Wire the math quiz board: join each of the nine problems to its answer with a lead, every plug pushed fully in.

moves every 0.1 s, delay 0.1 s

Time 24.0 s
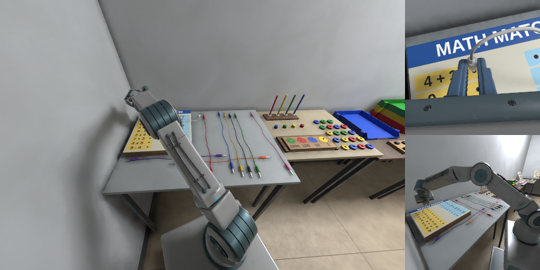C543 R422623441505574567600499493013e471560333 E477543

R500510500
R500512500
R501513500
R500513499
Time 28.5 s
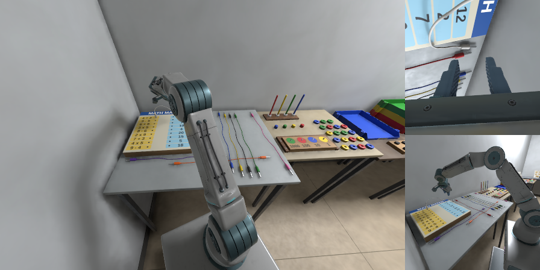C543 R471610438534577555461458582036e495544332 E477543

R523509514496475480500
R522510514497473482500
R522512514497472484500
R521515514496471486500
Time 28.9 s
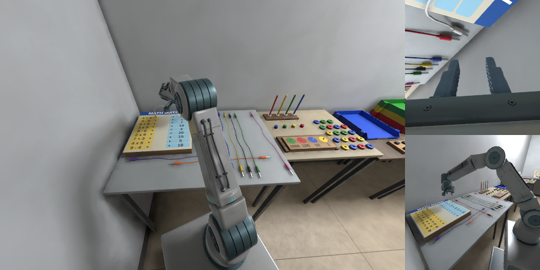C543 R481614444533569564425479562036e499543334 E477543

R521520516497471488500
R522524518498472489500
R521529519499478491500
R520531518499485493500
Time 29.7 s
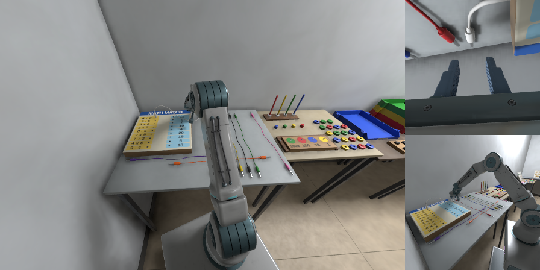C543 R495632457514567573402500518036e508547341 E477543

hold
R500499500
R500500500500500500490
hold
R500500500
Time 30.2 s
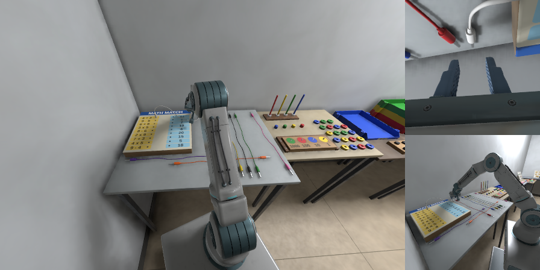C543 R495632457514567573402500518027e508547342 E477543

hold
R500500501
R501502503
R502505504
R501513504
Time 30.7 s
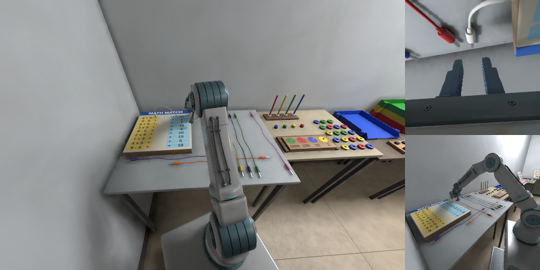C543 R495632457514567573402500518026e508548342 E477543

R500519503
R500521502
R500519501
R499514500
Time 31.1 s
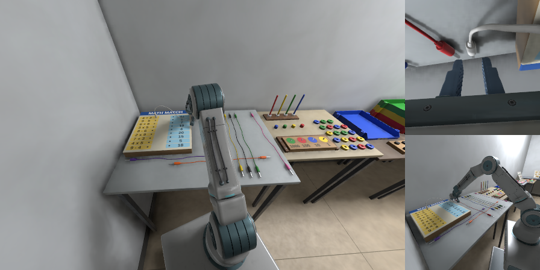C543 R496639459514567573402500518026e505551345 E477543

R499510499
hold
R500501500
hold
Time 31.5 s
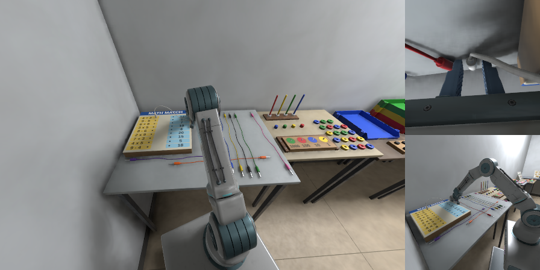C543 R495644459514567573402500518026e502553346 E477543

R501500500500499500474
hold
hold
hold
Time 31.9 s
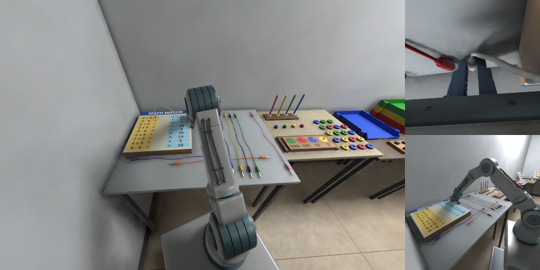C543 R496644459513567573401500517013e503553346 E477543

R500499500
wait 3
R500493500
R499485500500501500500
R497472498500504501500
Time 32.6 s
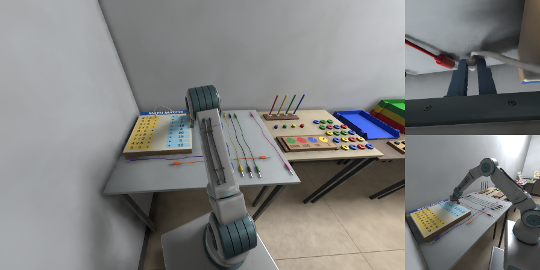C543 R496642459513567573402500517013e503553345 E477543

R492463495499509502500
R483462489496516505500
R475469482491522508500
R473479479486522513500
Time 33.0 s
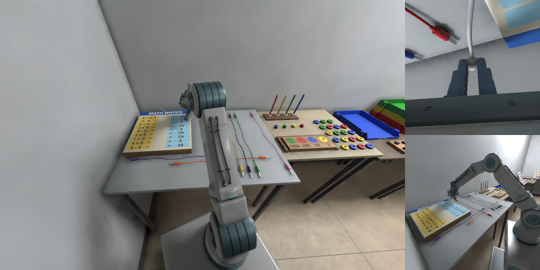C543 R491628455521570568406496534013e506548342 E477543

R475486479483520518500
R478491481483519521500
R480492482484518523500
R481493482485517524500
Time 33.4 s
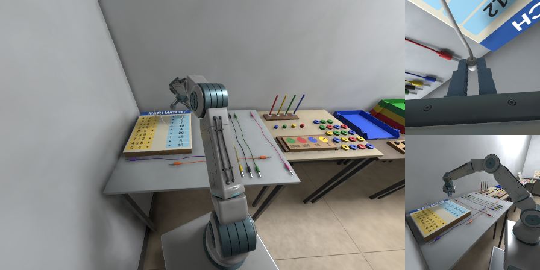C543 R480622446517589543422486561013e508550344 E477543

R483492482486516525500
R483493482486516525500
R484493482485516525500
R485494483484515525500
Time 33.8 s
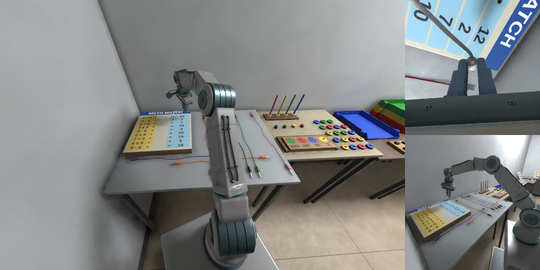C543 R473618439492597522445477580013e514551346 E477543

R486495484483515525500
R487497486483515524500
R487499488483515524500
R485502489483514524500
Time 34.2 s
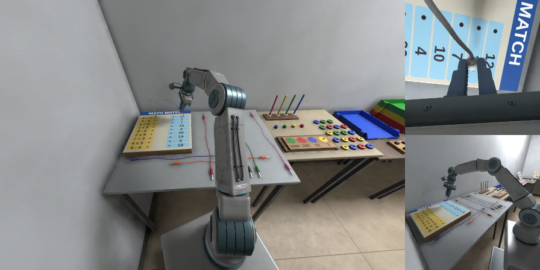C543 R467616432461592504471484594013e522553349 E477543

R483504490484513523500
R479506492488510518500
R476508492492507512500
R477508495496503506500
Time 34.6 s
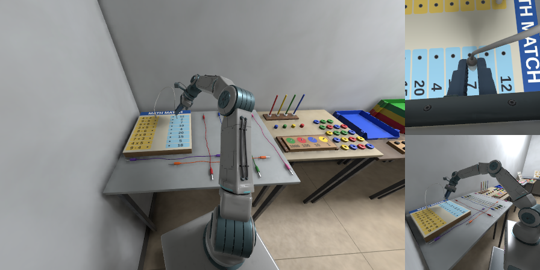C543 R459617428436577495490498599013e530556352 E477543

R482506497
R490503499
hold
hold
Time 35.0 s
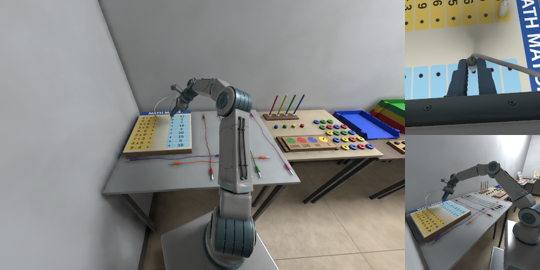C543 R453620427434575494491500600013e529557353 E477543

R501500500
hold
hold
hold
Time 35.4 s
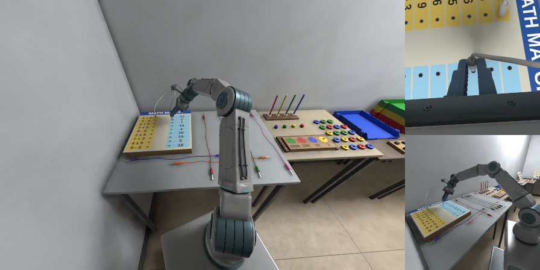C543 R453620427434575494491500600013e529558353 E477543

R500502500
R500504500501500501500
R500508499
R500510499501500501500
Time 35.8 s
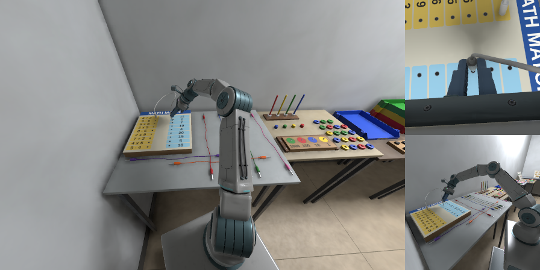C543 R453621427433574495491499600013e529558353 E477543

R500512500
R500512500
R500512500
R500512500
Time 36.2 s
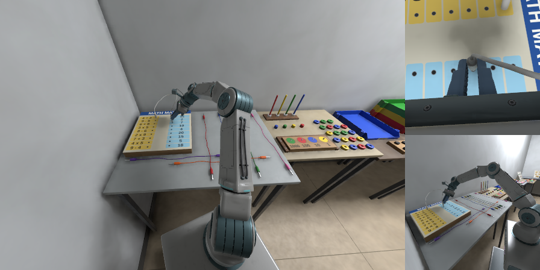C543 R453626427433574495491499600013e530559354 E477543

R500512500
R500514500
R500515500
R500517500
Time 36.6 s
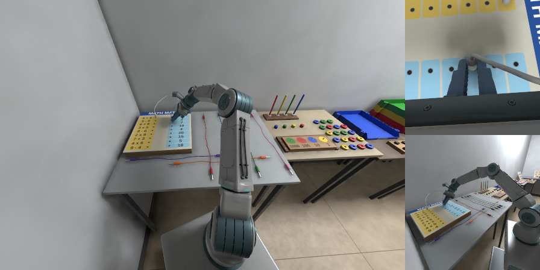C543 R453629427432574495491498600013e530560355 E477543

R500515500500500499500
R500512500
hold
hold
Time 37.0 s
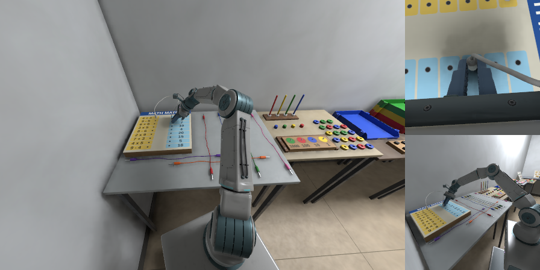C543 R452631427432573496492498600013e531561356 E477543

R500506500
R500501500
R500499500
R500499500500500498510
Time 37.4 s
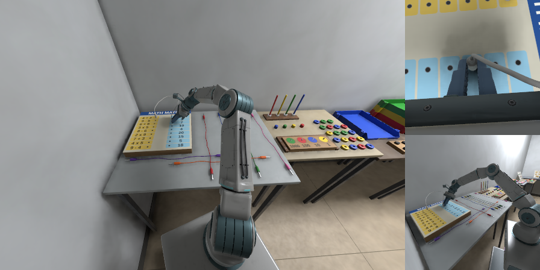C543 R453631427432573496492498600013e531561355 E477543

R500499500500500499500
hold
hold
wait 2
R505495501
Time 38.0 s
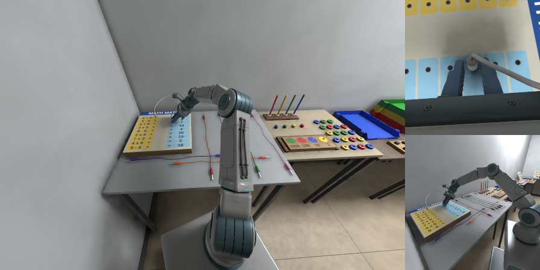C543 R453631427433574495492498600023e531561355 E477543

R510489501
R519479501499500499500
R526471500497502497500
R531465500493507491500
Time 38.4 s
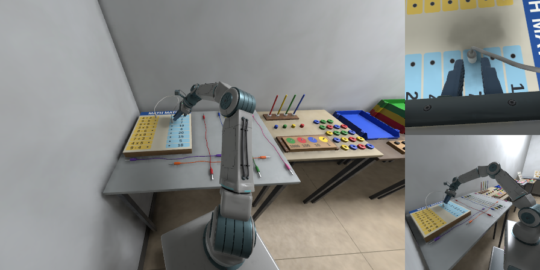C543 R458625427434575495492499600023e532559354 E477543

R531463499488513485500
R526466496486518482500
R521471492486521482500
R511477485486522482500
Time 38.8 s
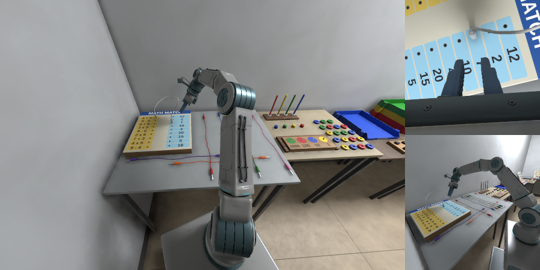C543 R470611426449586494513515598023e529552348 E477543

R502483479486523483513
R493490475485524484500
R487495474485524485500
R482500476484524486500
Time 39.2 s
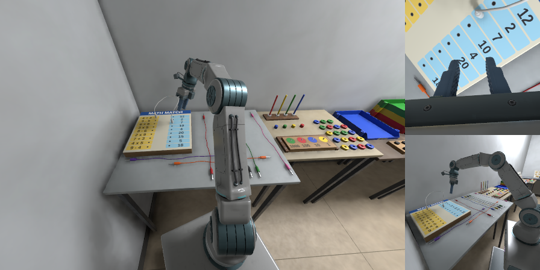C543 R470605418468594489549526583036e520546342 E477543

R481502476484524488500
R481503476484525490500
R480503475484526492500
R479504475484527493500
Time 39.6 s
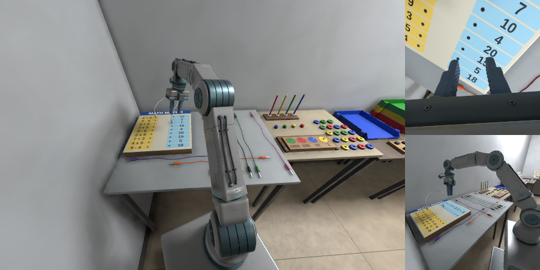C543 R463605407478595477578531554036e511546341 E477543

R479504475484527494500
R479504475485528495500
R478503476486528497500
R478504476486528498500
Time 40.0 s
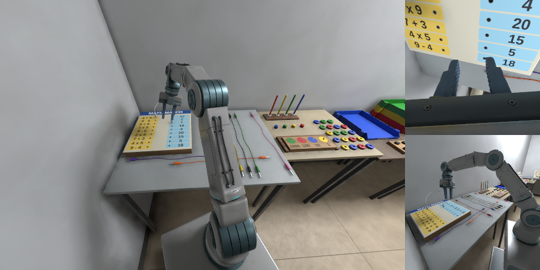C543 R454607397475590465594531512036e507545339 E477543

R478504477486529499500
R478504477487529500500
R479503477487529501500
R479503477487529502500
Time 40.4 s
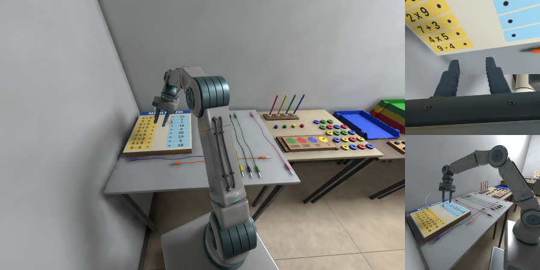C543 R445609387461583461590527467036e506541334 E477543

R479504478488529504500
R480505478489529505500
R481506479489529506500
R480507480490529507500
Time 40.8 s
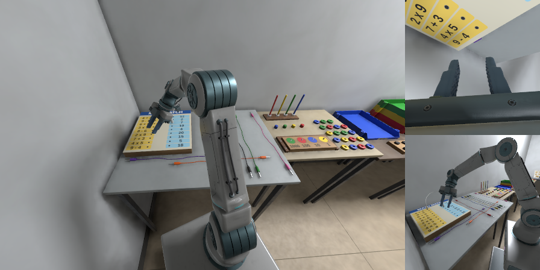C543 R436611378441574468567522429036e508535326 E477543

R479509481492529508500
R479511481495530507500
R479515482496530505500
R475521481497530502500
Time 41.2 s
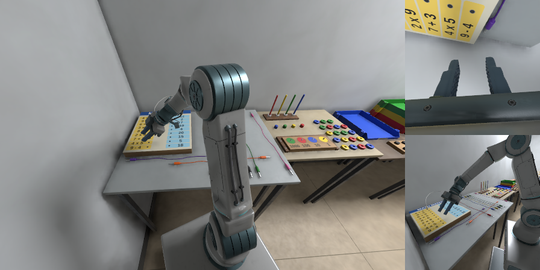C543 R428615370425565489529518406036e511529315 E477543

R472527480497528499500
R473531480498520498500
R476530482499511498500
R482524488
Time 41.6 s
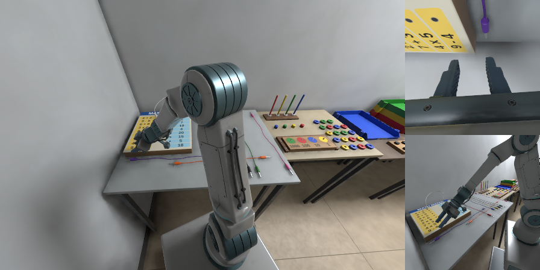C543 R417626362426566512496514401036e508528310 E477543

R488515492
R495507497
hold
hold
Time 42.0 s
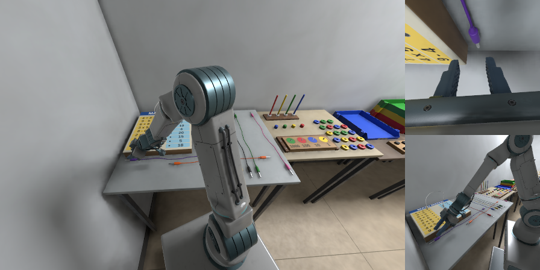C543 R413632358426566514494514401036e504530313 E477543

hold
hold
R500499500500501500488
R499499500
R499500499500500500500
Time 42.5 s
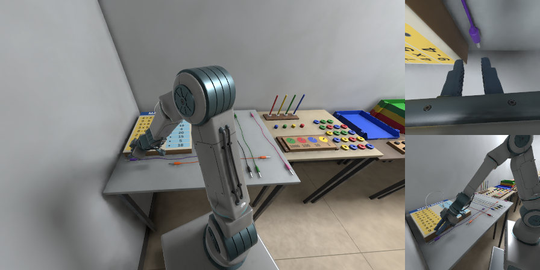C543 R413632358426566514493514401024e504530313 E477543

R497502499500499500500
R496506499
R495513499
R497519500500499500500
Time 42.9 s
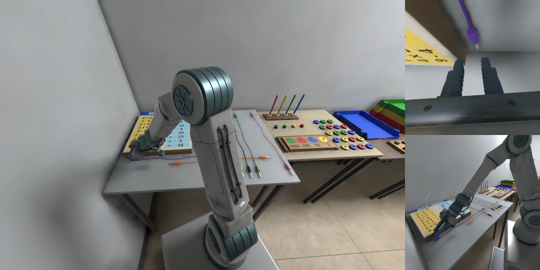C543 R411633358426566514494514401024e503530314 E477543

R498520499
R500518500
R500514500
R500510500e497504507
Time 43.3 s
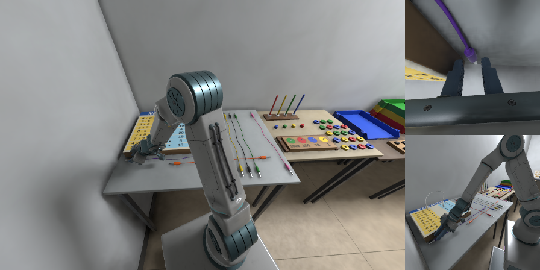C543 R411641358426566513495514401024e499533318 E477543

hold
hold
hold
R500500500500500500476
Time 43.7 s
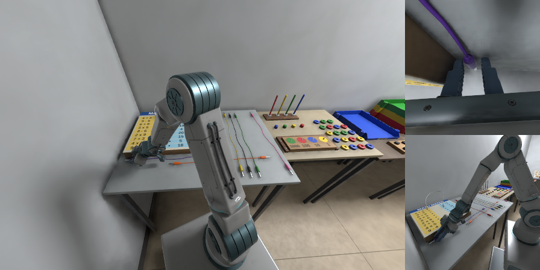C543 R411643358426566513495514401024e498535320 E477543

hold
hold
hold
hold
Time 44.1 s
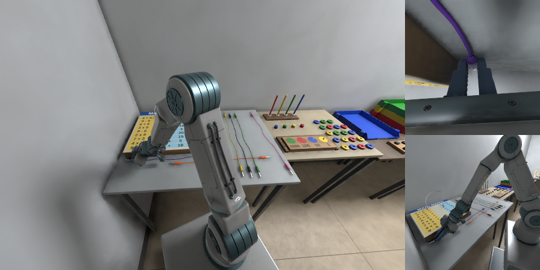C543 R411643358426566513495514401013e498535320 E477543

hold
hold
hold
hold
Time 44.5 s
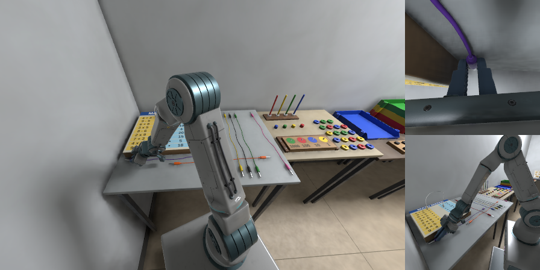C543 R411643358426566513495514401013e498535320 E477543

hold
R500494500
R499485501
R498470504501500500500
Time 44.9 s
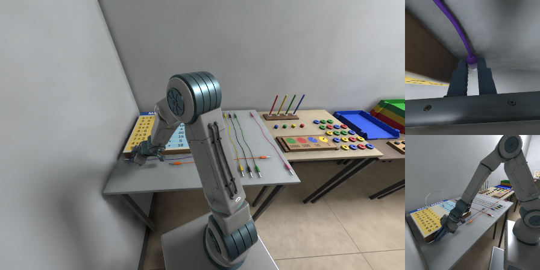C543 R411642358426566513495514401013e499534319 E477543

R498458508502500500500
R505450517505498500500
R514450528509494499500
R524462540510486498500
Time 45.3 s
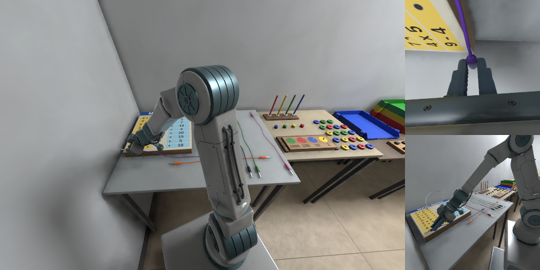C543 R412624363426566515497519402013e506529313 E477543

R531475547511479496500
R533485548511476490500
R531486544512478484500
R527487538513482478500
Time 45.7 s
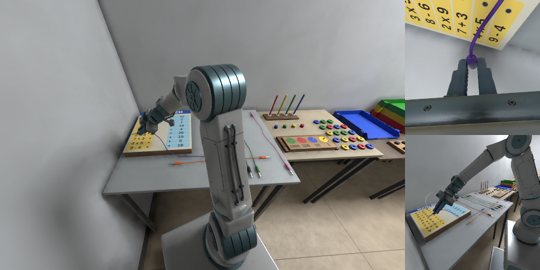C543 R423614382430571505527533410013e509529315 E477543

R524487535514485475500
R521486532515486474500
R520486531515486474500
R518487531516486475500
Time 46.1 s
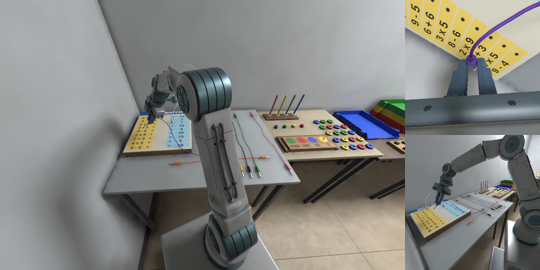C543 R433608396456590508558535426013e504532319 E477543

R517488530516485475500
R512491529516485476500
R507495529516484476500
R498502528518484477500
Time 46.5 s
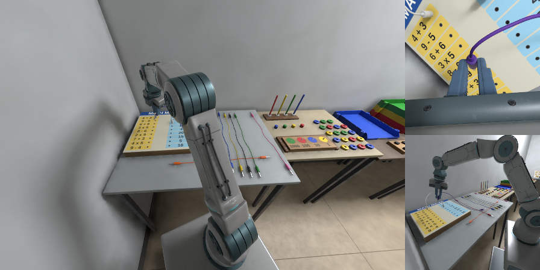C543 R439603409486596523582525448013e496536321 E477543

R489508526519483479500
R479513520521483481500
R472517515522483483500
R468523514521484486500
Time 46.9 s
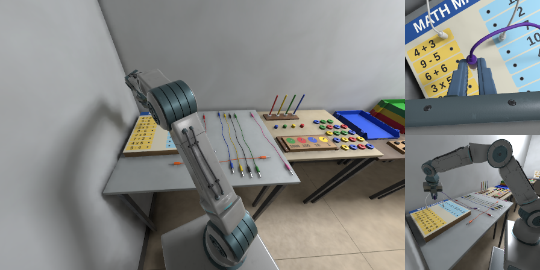C543 R434607419505587549596509474013e486541322 E477543

R470528518518486489500
R478529522511491494500
R486526523505496498500
R495520520
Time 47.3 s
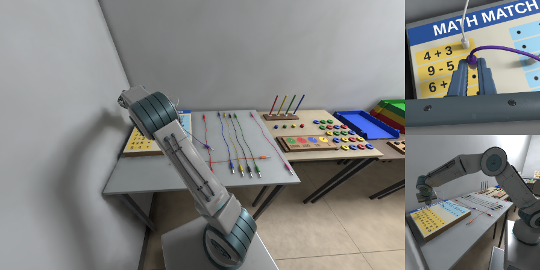C543 R424617427506574567600500491013e474548321 E477543

R498514514
R499506506
hold
hold
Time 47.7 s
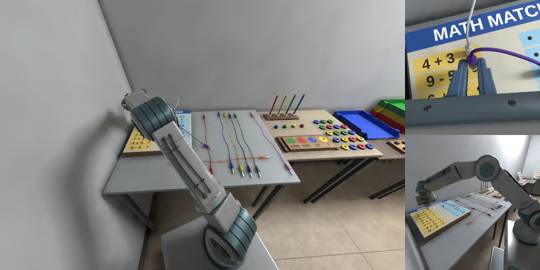C543 R423622432506574567600500491013e471554325 E477543

R500500500
hold
R500501499502500501500
R500503499503500501500
R500506499
R500509500501500500500
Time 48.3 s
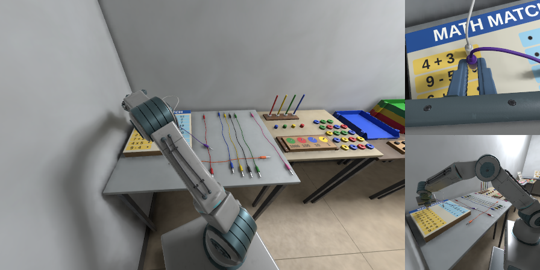C543 R423623432505572569600501491013e470553325 E477543

R501509500
R500507500
hold
R500502500500500501500
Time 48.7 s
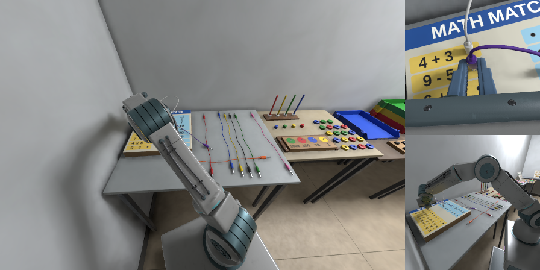C543 R423626432505572570600501491013e469554324 E477543

hold
hold
hold
R499501500
R499504500
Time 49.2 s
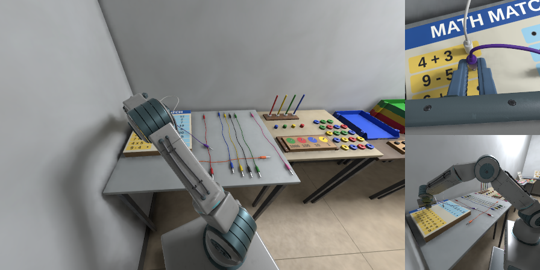C543 R423627432505572570600502491013e469554324 E477543

R499508500
R500511500
R500512500
R499513500
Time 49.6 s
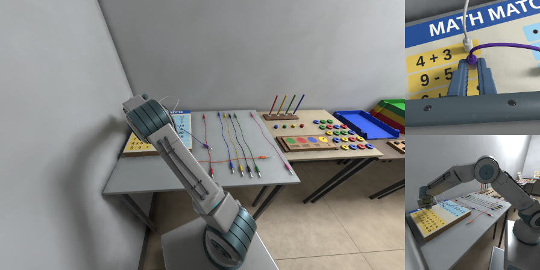C543 R423629432505571570600502491013e468555324 E477543

R499515500
R499518500
R499516499
R499512499
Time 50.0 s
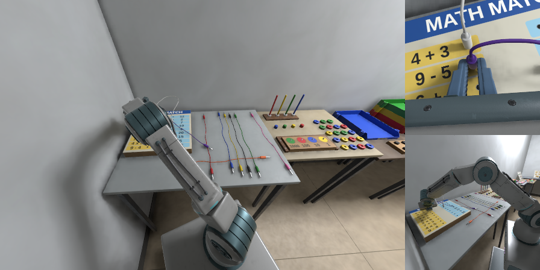C543 R423633432505571570600502491013e466557324 E477543

hold
hold
R499506499
R499501499
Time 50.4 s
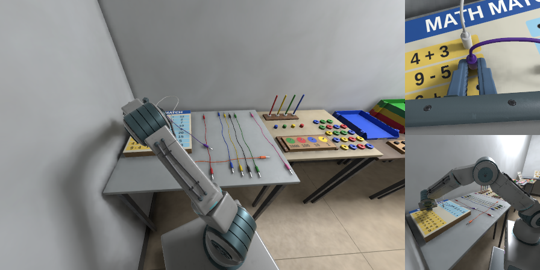C543 R423633432505570571600502491013e465557324 E477543

R499500499
R499499499499500500510
hold
hold
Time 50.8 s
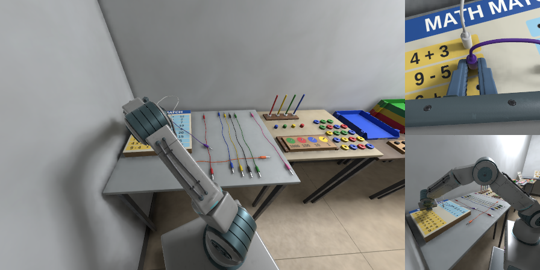C543 R423633431505571570600502491023e466557324 E477543

hold
R502500501
R502500501
hold
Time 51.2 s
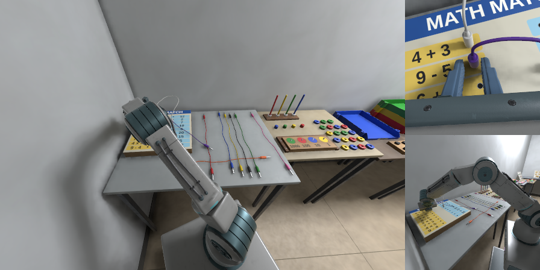C543 R423632432505571570600502491023e467556324 E477543

hold
hold
R500495496
R499489489
R498478479
